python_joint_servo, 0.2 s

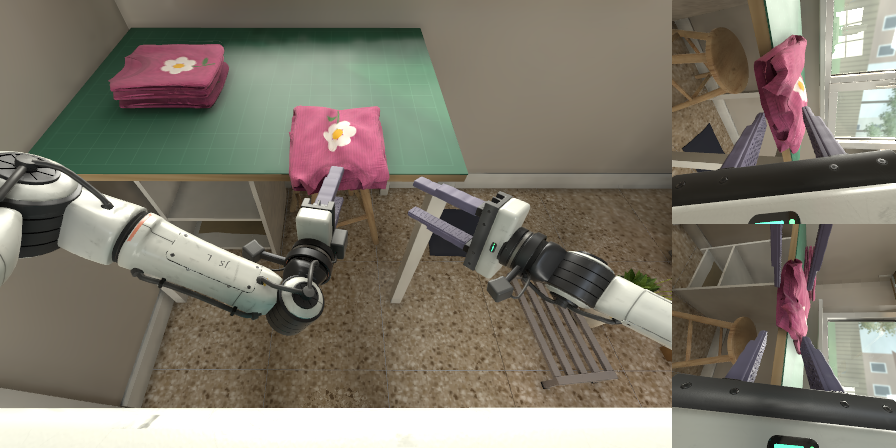R joints 11 60 -45 111 -165 -4 -45, 505 -153 770, 71 67 -21, 28 0 96, 54. L joints 71 16 -122 107 -20 -86 30, 532 -1 770, 96 -21 -20, 21 0 98, 58. Torso joints 253. Base. Head 0 55. Camera 142 0 1211, 57 0 -82, 0 -100 0
right.servo_j([0.189, 1.045, -0.780, 1.929, -2.874, -0.068, -0.787])
right.gripper.move(0.054)
left.servo_j([1.247, 0.279, -2.131, 1.869, -0.350, -1.506, 0.520])
left.gripper.move(0.058)
torso.move(0.253)
base.move(0.000, 0.000, 0.000)
head.move(-0.001, 0.962)

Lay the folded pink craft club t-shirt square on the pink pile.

pass
